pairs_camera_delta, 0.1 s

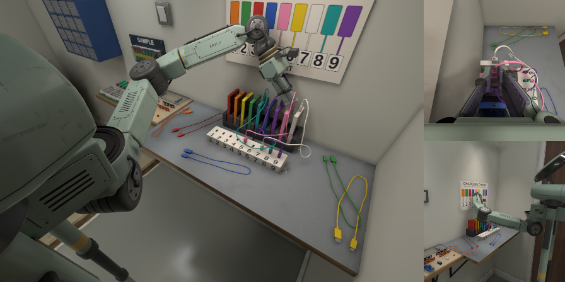R 268 -146 658, 55 81 22, -59 56 -58, 12. Base. Camera 534, -4 -75 -66

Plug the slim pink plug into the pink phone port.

position x=+0 y=+8 z=+8 rotation rx=+0.0 ry=-0.3 rz=+0.4 grip=-5 | base forward=+0 left=+0 turn_left=+0.0
